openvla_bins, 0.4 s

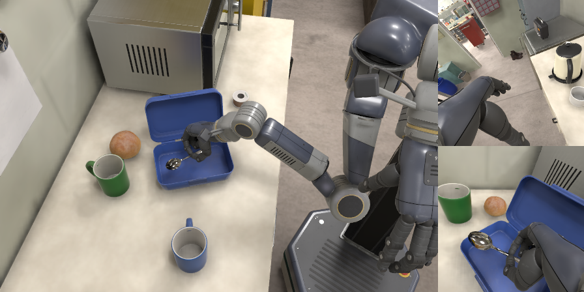R -75 28 1037, -30 74 60, -64 -62 46, 0, tips 18 37 107, 19 52 108, 7 43 68, -10 42 61, -22 40 55. L 219 107 533, -21 59 78, -4 -80 60, 96, tips 15 12 123, 21 -106 124, 4 -106 125, -13 -107 122, -28 -104 102. Camera 1770, 1 -60 -80

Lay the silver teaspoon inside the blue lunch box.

126 142 151 134 133 123 0 128 128 128 128 128 128 128 128 128 128 128 128 128 128 128 128 128 128 128 128 128 255 128 128 128 128 128 128 128 128 128 128 128 128 128 128 128
